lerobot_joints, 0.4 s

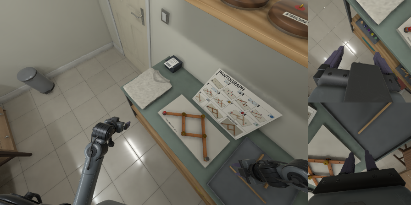R joints 66 90 -99 124 -62 -18 9, 266 -428 152, 0 0 -100, -93 -37 0, 32. L joints -27 -1 4 132 -7 -77 3, 369 260 157, 47 2 -88, 1 -100 -2, 94. Torso joints 569. Base. Camera 220 14 860, 42 10 -90, 23 -97 0
{"right_j1.pos": 66.2, "right_j2.pos": 89.5, "right_j3.pos": -99.4, "right_j4.pos": 124.1, "right_j5.pos": -61.6, "right_j6.pos": -18.0, "right_j7.pos": 8.5, "right_grip.pos": 34, "left_j1.pos": -26.8, "left_j2.pos": -1.2, "left_j3.pos": 4.0, "left_j4.pos": 132.4, "left_j5.pos": -7.0, "left_j6.pos": -77.5, "left_j7.pos": 3.4, "left_grip.pos": 100, "t1.pos": 568.7, "forward.pos": 0.0, "left.pos": 0.0, "turn_left.pos": 0.0}

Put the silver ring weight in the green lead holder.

{"done": true}
